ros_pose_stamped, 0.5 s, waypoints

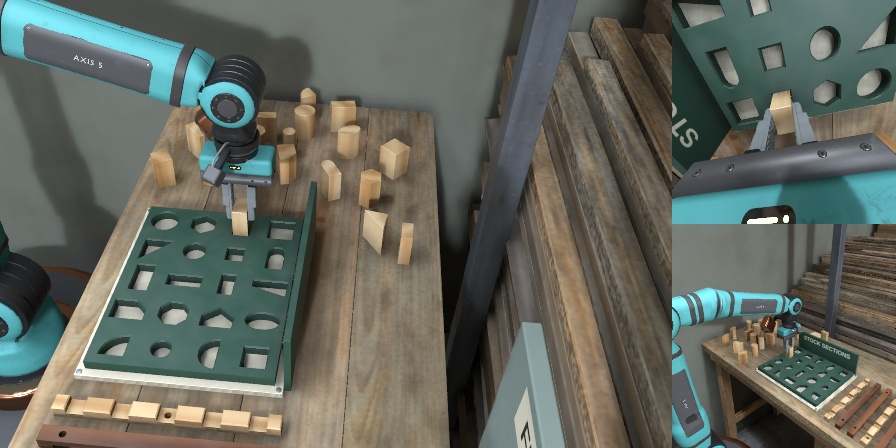R 541 -25 63, 0 0 -100, -100 4 0, 24. Camera 695 -863 791, 0 75 -67, 100 3 4
pose: {position: {x: 0.5414, y: -0.0248, z: 0.0629}, orientation: {x: 0.692, y: -0.722, z: -0.001, w: 0.001}}
gripper: {position: 0.0239}

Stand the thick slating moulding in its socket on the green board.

pose: {position: {x: 0.5413, y: -0.0253, z: 0.0578}, orientation: {x: 0.692, y: -0.722, z: -0.002, w: 0.001}}
gripper: {position: 0.0429}
